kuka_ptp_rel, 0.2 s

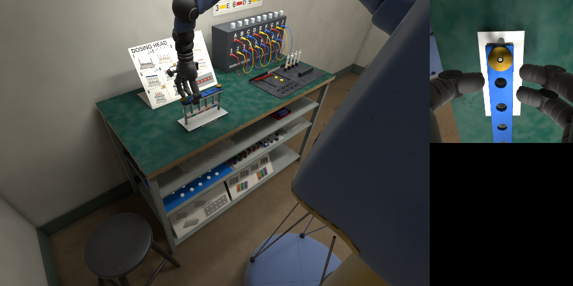R joints 115 9 -122 101 -58 19 -170, 727 64 938, -1 0 -100, 99 -16 0, 38, tips 0 -31 159, 15 30 160, -15 30 160. Torso joints 669. Base. Camera 25 554 1474, 54 -49 -68, -67 -74 -1

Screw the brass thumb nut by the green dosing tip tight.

GRIP(27.3)
SET_thumb({thumb_x 0.0, thumb_y 5.6, thumb_z 0.0})
SET_index({index_x 0.0, index_y -4.6, index_z 0.0})
SET_middle({middle_x 0.0, middle_y -4.4, middle_z 0.1})
